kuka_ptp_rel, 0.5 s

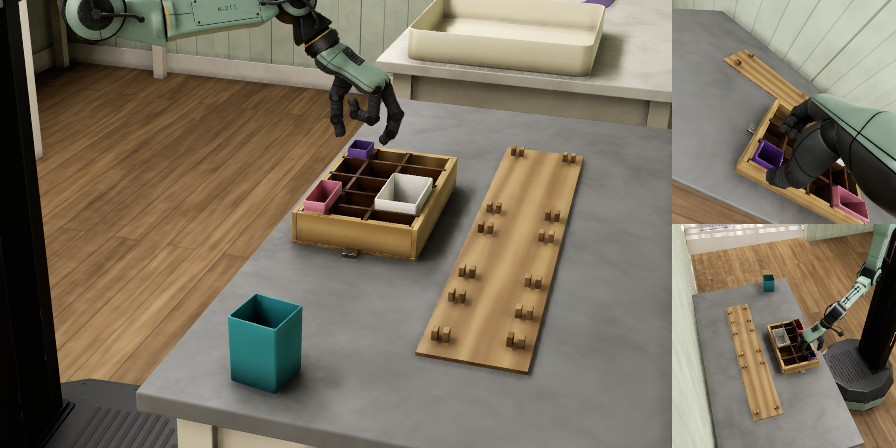R joints -31 0 94 -24 -64 43, 534 205 97, 2 2 -100, 99 -12 1, 66, tips 19 14 149, 31 99 150, 8 99 150, -14 48 79. Torso joints 835. Base. Camera 838 -1557 748, -18 89 -42, 98 20 2

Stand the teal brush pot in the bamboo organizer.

PTP_REL {A1 11.28, A2 -5.28, A3 7.25, A4 -2.85, A5 3.51, A6 8.48}
GRIP(92.7)
SET_thumb({thumb_x -0.1, thumb_y -9.0, thumb_z 0.0})
SET_index({index_x 0.0, index_y 8.6, index_z 0.1})
SET_middle({middle_x 0.1, middle_y 8.8, middle_z 0.1})
